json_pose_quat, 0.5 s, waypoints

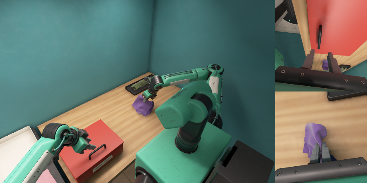R 525 -303 79, 38 5 -93, 3 -100 -4, 6. L 394 207 185, 2 -53 -85, 100 -5 5, 36. Base. Camera -63 374 841, 56 -56 -61, -69 -72 3
{"right": {"position": [0.525, -0.303, 0.079], "rotation": [0.025, -0.981, -0.009, -0.192], "gripper": 0.006}, "left": {"position": [0.394, 0.207, 0.185], "rotation": [0.209, 0.701, 0.657, -0.184], "gripper": 0.036}, "base": [0.000, 0.000, 0.000]}

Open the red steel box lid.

{"right": {"position": [0.526, -0.292, 0.101], "rotation": [0.024, -0.981, -0.010, -0.192], "gripper": 0.005}, "left": {"position": [0.395, 0.207, 0.185]}}
